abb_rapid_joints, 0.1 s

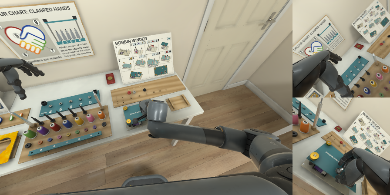R joints 26 42 -65 124 6 -77 67, 455 -29 72, 0 0 -100, 97 22 0, 31, tips 16 23 124, 26 71 124, 6 71 125, -13 40 65. L joints 3 58 22 131 59 -96 24, 479 400 324, 0 1 -100, -100 -1 0, 96, tips 17 13 122, 29 -106 123, 6 -107 125, -18 -107 121. Torso joints 703. Base. Head -5 52. Camera 125 -6 645, 61 -5 -79, -9 -100 0
T_ROB_R: MoveAbsJ [26.3,41.6,-65.4,123.7,6.4,-76.7,67.4], vmax, fine, tool0;
T_ROB_R: g_MoveTo 31.3;
T_ROB_R: Set_thumb [16.4,23.3,123.7];
T_ROB_R: Set_index [25.7,71.2,124.4];
T_ROB_R: Set_middle [5.6,71.0,124.7];
T_ROB_R: Set_ring [-13.1,40.1,65.3];
T_ROB_L: MoveAbsJ [2.6,57.5,22.3,130.5,58.6,-95.5,23.8], vmax, fine, tool0;
T_ROB_L: g_MoveTo 96.0;
T_ROB_L: Set_thumb [16.9,12.6,122.0];
T_ROB_L: Set_index [29.1,-106.0,123.5];
T_ROB_L: Set_middle [5.6,-106.9,124.6];
T_ROB_L: Set_ring [-18.0,-107.0,121.0];
Set_torso [703.4];
Set_base [0.0,0.0,0.0];
Set_head [-4.9,51.9];

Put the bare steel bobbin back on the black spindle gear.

T_ROB_R: MoveAbsJ [26.6,41.7,-65.0,124.5,7.0,-77.6,67.2], vmax, fine, tool0;
T_ROB_R: g_MoveTo 31.9;
T_ROB_R: Set_thumb [16.5,23.0,123.7];
T_ROB_R: Set_index [26.1,71.2,124.4];
T_ROB_R: Set_middle [5.6,71.5,124.7];
T_ROB_R: Set_ring [-13.3,40.1,65.9];
Set_head [-5.1,51.9];
